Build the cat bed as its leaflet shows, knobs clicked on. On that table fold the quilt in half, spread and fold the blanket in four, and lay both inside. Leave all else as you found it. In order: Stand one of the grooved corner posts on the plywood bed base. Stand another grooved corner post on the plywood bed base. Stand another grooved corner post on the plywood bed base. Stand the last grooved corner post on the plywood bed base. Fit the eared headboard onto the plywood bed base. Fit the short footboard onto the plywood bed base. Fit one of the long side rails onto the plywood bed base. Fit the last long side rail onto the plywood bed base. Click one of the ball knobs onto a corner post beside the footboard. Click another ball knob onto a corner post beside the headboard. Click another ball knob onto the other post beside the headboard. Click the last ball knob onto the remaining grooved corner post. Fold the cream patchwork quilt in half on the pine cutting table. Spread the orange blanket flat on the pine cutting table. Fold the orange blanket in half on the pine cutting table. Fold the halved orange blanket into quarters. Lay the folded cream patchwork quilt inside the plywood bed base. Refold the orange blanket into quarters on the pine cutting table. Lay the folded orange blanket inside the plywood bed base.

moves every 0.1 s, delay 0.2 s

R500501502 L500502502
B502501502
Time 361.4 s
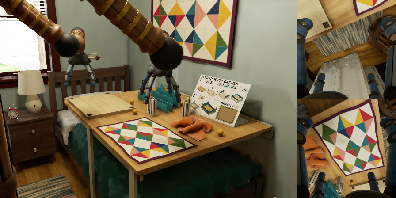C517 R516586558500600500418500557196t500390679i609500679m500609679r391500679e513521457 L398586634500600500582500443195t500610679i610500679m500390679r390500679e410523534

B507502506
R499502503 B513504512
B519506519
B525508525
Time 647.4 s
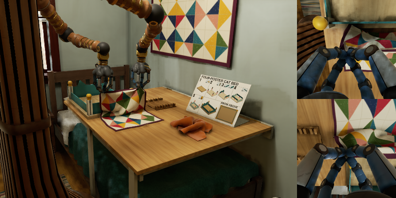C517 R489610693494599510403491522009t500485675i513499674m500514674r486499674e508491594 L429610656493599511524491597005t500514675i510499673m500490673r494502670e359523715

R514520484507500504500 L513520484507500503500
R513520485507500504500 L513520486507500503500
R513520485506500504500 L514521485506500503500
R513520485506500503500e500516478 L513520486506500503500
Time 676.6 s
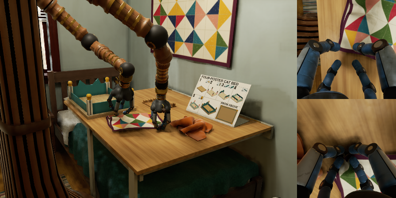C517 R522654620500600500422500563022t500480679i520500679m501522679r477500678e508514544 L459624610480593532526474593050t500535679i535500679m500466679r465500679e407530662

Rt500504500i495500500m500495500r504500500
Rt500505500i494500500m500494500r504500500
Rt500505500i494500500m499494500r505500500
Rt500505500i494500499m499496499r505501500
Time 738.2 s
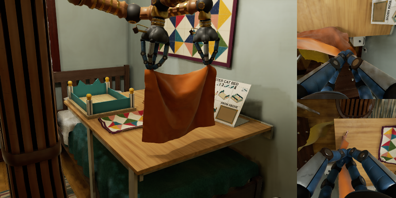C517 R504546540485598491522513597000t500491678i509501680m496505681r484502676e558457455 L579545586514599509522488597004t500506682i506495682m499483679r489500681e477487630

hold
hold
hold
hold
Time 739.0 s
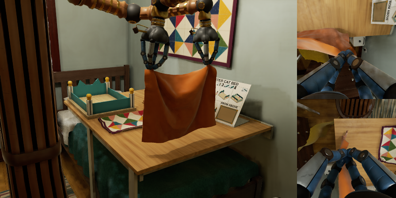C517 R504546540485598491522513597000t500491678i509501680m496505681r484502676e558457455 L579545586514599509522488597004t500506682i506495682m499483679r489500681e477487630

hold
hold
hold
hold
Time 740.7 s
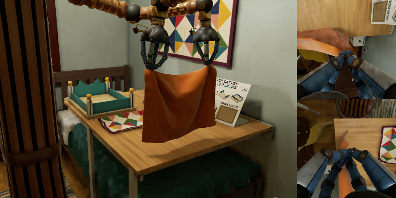C517 R504546540485598491522513597000t500491678i509501680m496505681r484502676e558457455 L579545586514599509522488597004t500506682i506495682m499483679r489500681e477487630

hold
hold
hold
hold
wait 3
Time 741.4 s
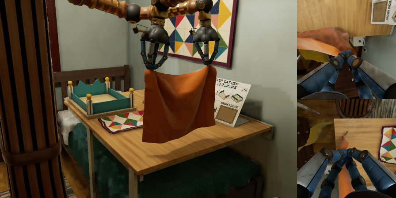C517 R504546540485598491522513597000t500491678i509501680m496505681r484502676e558457455 L579545586514599509522488597004t500506682i506495682m499483679r489500681e477487630

hold
hold
hold
hold
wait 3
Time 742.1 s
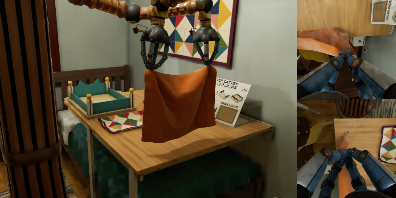C517 R504546540485598491522513597000t500491678i509501680m496505681r484502676e558457455 L579545586514599509522488597004t500506682i506495682m499483679r489500681e477487630

hold
R499500498 L499500498
R500500495 L501500495
R502501491 L504500492
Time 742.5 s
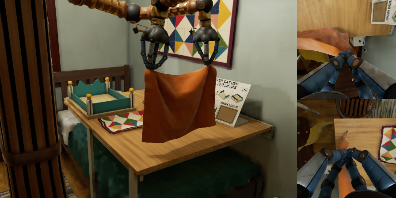C517 R504546540485598491522513597000t500491678i509501680m496505681r484502676e558457455 L579545586514599509522488597004t500506682i506495682m499483679r489500681e478487630

R504501488 L506500489e508491489
R506500486 L507499487e510491486
R507500484 L507499486
R507501484500500499500 L507500485
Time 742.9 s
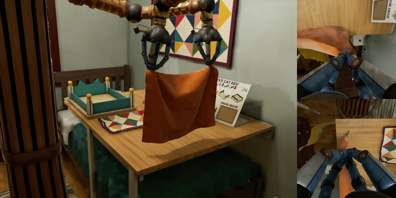C517 R506546536485598491522513597000t500491678i509501680m496505681r484502676e557457448 L582545582514599509522488597004t500506682i506494682m499483679r489500681e481484625

R506501484 L508500485
R506500484e495493478 L508500486500500499500
R506500485e494492479 L508500486
R506501485e494494480 L508500485
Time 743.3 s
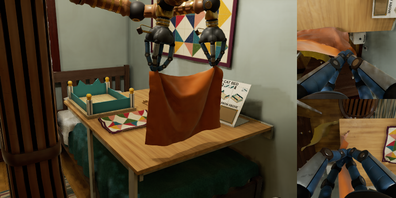C517 R510546528486599491522512597000t500491678i509501680m496505681r484502676e554455438 L586545575514599509522488597004t500506682i506494682m499483679r489500681e484483618

R507501484e493496478 L507501485
R508499484e492493478 L509497485
R506501483e492495479 L507501485e509493478
R506500484e492495478 L507500485
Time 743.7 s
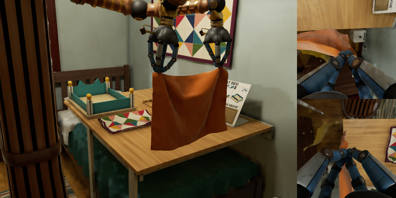C517 R514545521486599491522512597000t500491678i509501680m496505681r484502676e551453429 L591545569514599509522488597004t500506682i506494682m499483679r489500681e488482610

R507500485e492493481 L508498485
R505502486 L506502487
R504500488 L506499490
R503500492 L504499492
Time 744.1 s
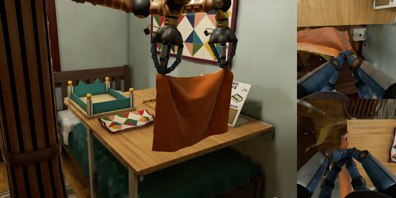C517 R517546514485599491522512597000t500491678i509501680m496505681r484502676e547452421 L595546561514599509522488597004t500506682i506494682m499483679r489500681e491479601

R502500495 L502500495
R500500497 L499500498
hold
hold
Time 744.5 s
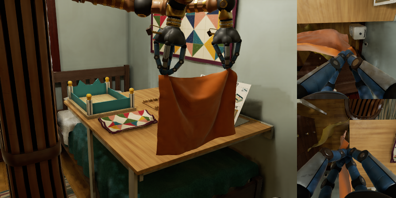C517 R519546510486599491522512597000t500491678i509501680m496505681r484502676e545451417 L597545558514599509522488597004t500506682i506494682m499483679r489500681e492478597

L498500500
hold
hold
hold
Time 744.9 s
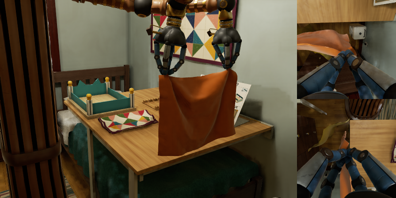C517 R519545510486599491522512597000t500491678i509501680m496505681r484502676e545451417 L597545558514599509522488597004t500506682i506494682m499483679r489500681e492478597

R498503501 L497502501
R498508501e499506499 L497508501e501505497
R498516501e499514498 L498516501e502514496
R498523500e499521498 L498522501e502520495
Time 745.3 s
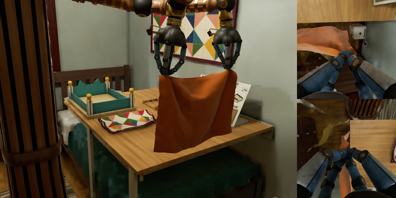C517 R519546510486599491522512597000t500491678i509501680m496505681r484502676e545453417 L597546558515598509522488597004t500506682i506494682m499483679r489500681e492480597

R499526500e499523499 L498525500e501522494
R499528500e500525499 L498528500e501523494
R498526501e500523499 L498525500e501521494
R497523501e500521499 L498522501e501520495
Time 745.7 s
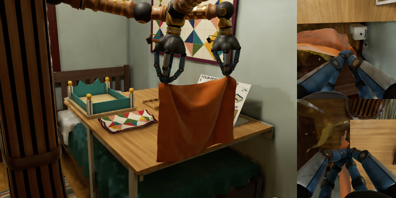C517 R519557510486599491522512597000t500491678i509501680m496505681r484502676e545464417 L597557558515599509522488597004t500506682i506494682m499483679r489500681e492491597

R498519500e499518498 L497518501e502518496
R498512500e498512498 L497512501e501513495
L498504500
R498501501
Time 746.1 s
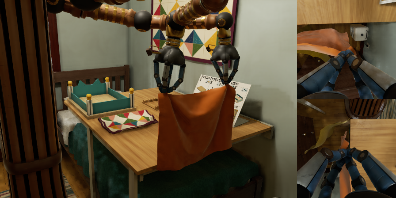C517 R519566510486599491522512597000t500491678i509501680m496505681r484502676e545472417 L597566558515598509522488597004t500506682i506494682m499483679r489500681e492499598

hold
hold
hold
hold
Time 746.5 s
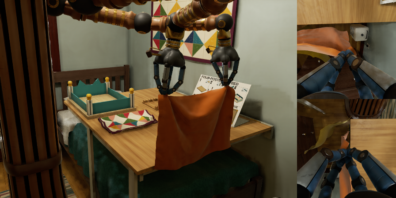C517 R519567510486599491522512597000t500491678i509501680m496505681r484502676e545472417 L597566558515598509522488597004t500506682i506494682m499483679r489500681e492500597

hold
hold
hold
hold
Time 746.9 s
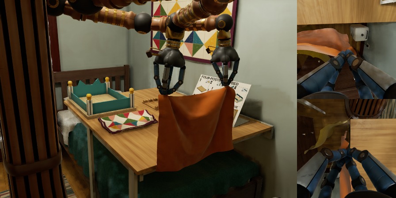C517 R519567510486599491522512597000t500491678i509501680m496505681r484502676e545472417 L597567558515599509522488597004t500506682i506494682m499483679r489500681e492500597

hold
hold
hold
hold
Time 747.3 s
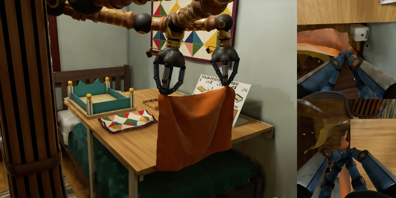C517 R519567510486599491522512597000t500491678i509501680m496505681r484502676e545472417 L597567558515598509522488597004t500506682i506494682m499483679r489500681e492500597

hold
hold
hold
hold
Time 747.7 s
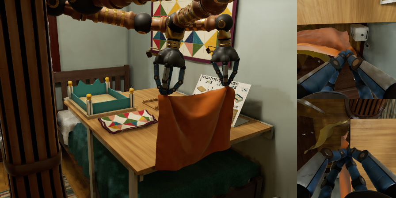C517 R519567510486599491522512597000t500491678i509501680m496505681r484502676e545472417 L597567558515598509522488597004t500506682i506494682m499483679r489500681e492500597

hold
hold
hold
hold
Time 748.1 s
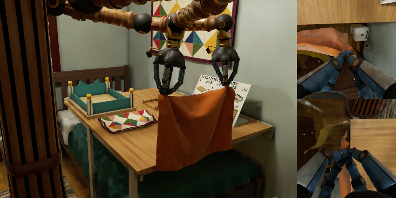C517 R519567510486599491522512597000t500491678i509501680m496505681r484502676e545472417 L597567558515598509522488597004t500506682i506494682m499483679r489500681e492500597

hold
hold
hold
hold
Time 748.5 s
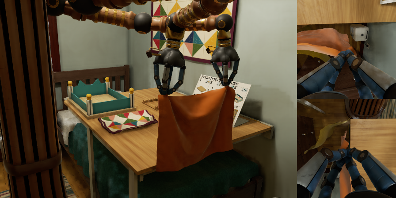C517 R519567510486599491522512597000t500491678i509501680m496505681r484502676e545472417 L597567558515598509522488597004t500506682i506494682m499483679r489500681e492500597

R496502503 L496501504
R493503506501500500500 L494503508499500500500
R490505511501500499500 L492505513
R487507515 L490507517
